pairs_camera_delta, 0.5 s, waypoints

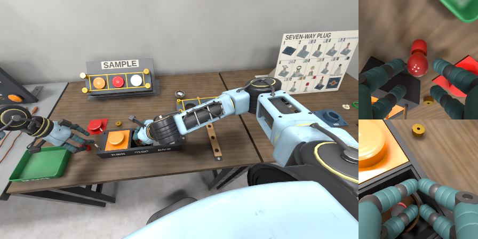R -158 54 561, -55 11 83, 42 -82 39, 0, tips 18 -7 130, 19 7 130, -19 8 131, -19 -7 131. L -376 85 532, 28 41 87, -68 -56 48, 31, tips 19 23 131, 19 -23 131, -19 -23 131, -19 23 130. Base. Camera 532, 0 -60 -80

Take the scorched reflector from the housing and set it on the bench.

R: position x=+0 y=-7 z=-10 thumb thumb_x=+0 thumb_y=+2 thumb_z=+0 index index_x=+0 index_y=-3 index_z=-1 middle middle_x=+0 middle_y=-5 middle_z=-2 ring ring_x=+0 ring_y=+5 ring_z=-2 | L: position x=+1 y=+0 z=+0 grip=-9 thumb thumb_x=+0 thumb_y=-5 thumb_z=+0 index index_x=+0 index_y=+4 index_z=+0 middle middle_x=+0 middle_y=+5 middle_z=+0 ring ring_x=+0 ring_y=-4 ring_z=+0 | base forward=+0 left=+0 turn_left=+0.0
